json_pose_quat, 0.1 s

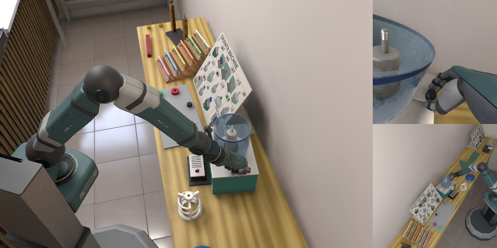R 304 -555 954, 25 1 -97, 5 -100 0, 26, tips 14 27 124, 26 67 126, 7 68 124. Base. Camera -386 -654 1954, 63 25 -74, 31 -95 -6
{"arm": {"position": [0.304, -0.555, 0.954], "rotation": [0.002, -0.992, -0.024, -0.127], "gripper": 0.026, "thumb": [0.014, 0.027, 0.124], "index": [0.026, 0.067, 0.126], "middle": [0.007, 0.068, 0.124]}, "base": [0.000, 0.000, 0.000]}

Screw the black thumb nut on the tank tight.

{"arm": {"position": [0.304, -0.555, 0.955], "rotation": [0.003, -0.992, -0.024, -0.127], "gripper": 0.035, "thumb": [0.015, 0.022, 0.124], "index": [0.024, 0.072, 0.125], "middle": [0.007, 0.072, 0.125]}}
